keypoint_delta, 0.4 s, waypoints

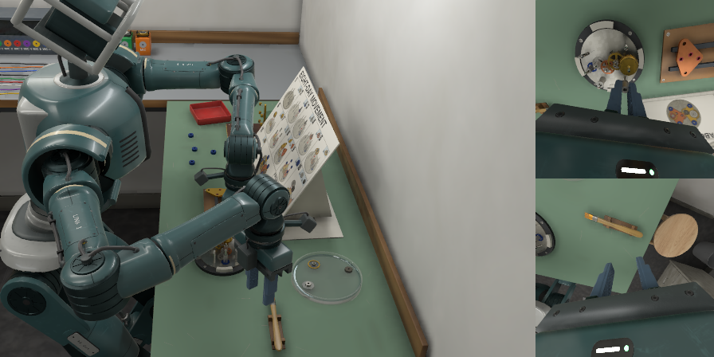R 28 794 840, 0 100 0, 60 0 -80, 40. L -23 873 1120, -1 100 0, 25 0 97, 11. Base. Camera 935, 3 55 84, 100 -5 0

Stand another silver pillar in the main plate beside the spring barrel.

R500499501 L498502501498500489504500510 B500500500
